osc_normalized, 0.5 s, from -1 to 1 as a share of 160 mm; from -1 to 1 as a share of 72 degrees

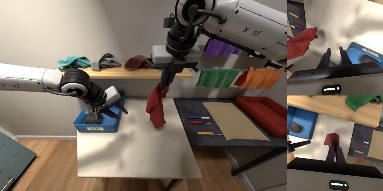R 495 -86 363, 37 3 -93, 9 -100 0, 7. L 475 109 212, 35 -29 -89, -38 83 -41, 38. Base. Head 0 38. Camera 156 0 576, 79 0 -61, 0 -100 0

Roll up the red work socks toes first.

[0.000, 0.000, 0.000, 0.000, 0.000, 0.000, 0.89, 0.000, 0.000, 0.000, 0.000, 0.000, 0.000, 0.41, 0.000, 0.000, 0.000, 0.000, 0.000]
